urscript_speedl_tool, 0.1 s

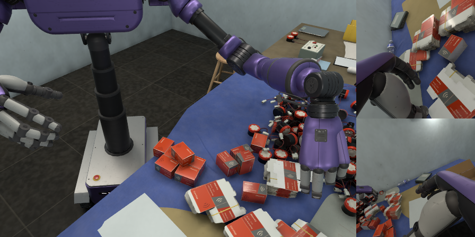R -390 499 651, 80 55 23, 31 -5 -95, 168, tips 26 -19 216, 37 182 218, 7 183 219, -22 184 213, -49 181 180. L 474 750 587, 31 95 5, 33 -16 93, 71, tips 26 -33 218, 41 -131 219, 11 -130 219, -17 -70 116, -37 -68 105. Camera 861, 0 63 77, 100 0 0

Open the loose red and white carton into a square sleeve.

speedl(in_tool([0.000, 0.000, 0.000, 0.00, 0.00, 0.00]), a=5) # right
rq_move(0) # right
set_thumb([0.000, 0.000, 0.000]) # right
set_index([0.000, 0.000, 0.000]) # right
set_middle([0.000, 0.000, 0.000]) # right
set_ring([0.000, 0.000, 0.000]) # right
set_little([0.000, 0.000, 0.000]) # right
speedl(in_tool([0.022, 0.004, 0.098, 0.00, 0.00, 0.00]), a=5) # left
rq_move(147) # left
set_thumb([0.000, 0.000, 0.000]) # left
set_index([0.000, 0.000, 0.000]) # left
set_middle([0.000, 0.000, 0.000]) # left
set_ring([0.000, 0.000, 0.000]) # left
set_little([0.000, 0.000, 0.000]) # left
